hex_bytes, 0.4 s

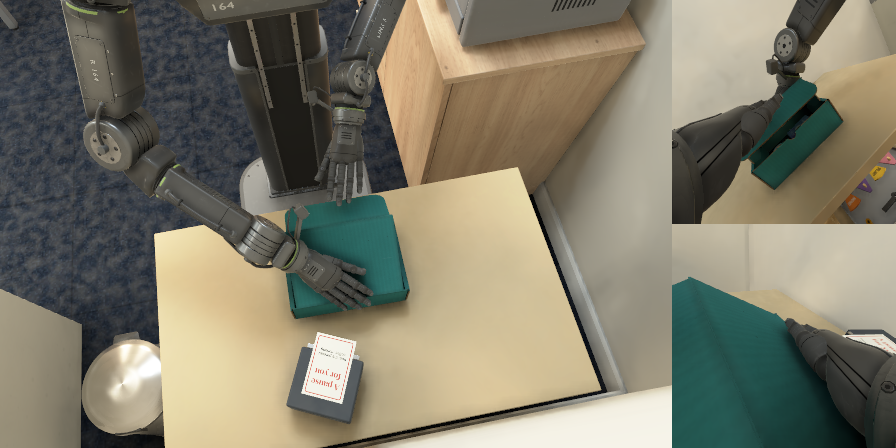R -22 987 327, 37 87 33, 69 -2 -72, 25, tips 47 87 63, 22 120 81, 3 129 86, -15 122 82, -32 104 70. L -30 938 502, -9 92 -37, 6 38 92, 25, tips 47 -87 62, 22 -121 81, 4 -128 85, -14 -122 82, -34 -103 72. Base. Camera 1051, -3 92 39, 100 3 0

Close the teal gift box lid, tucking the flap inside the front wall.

800800800800800800B008008008008008008008008008008008008007F18087F17B97D299A800800800B1A8008008008008008008007F27F3800800800800800800800800800
